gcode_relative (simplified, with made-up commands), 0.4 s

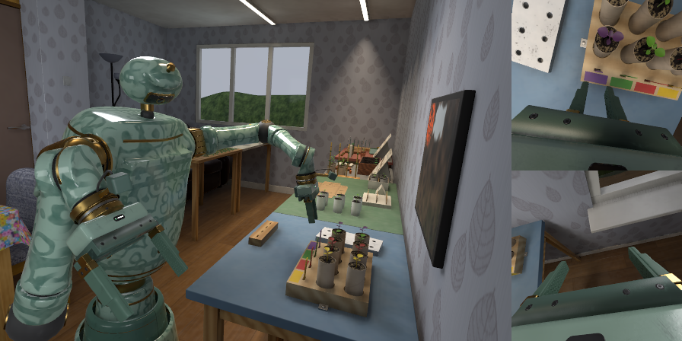R 455 -408 242, 71 1 -70, 0 -100 -1, 110. L 547 284 139, 24 0 -97, -1 -100 -1, 31. Base. Camera 730 -740 502, -36 91 -20, 93 37 5

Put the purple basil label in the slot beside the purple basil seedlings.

T2 G91 G1 X-61.6 Y0.1 Z38.1
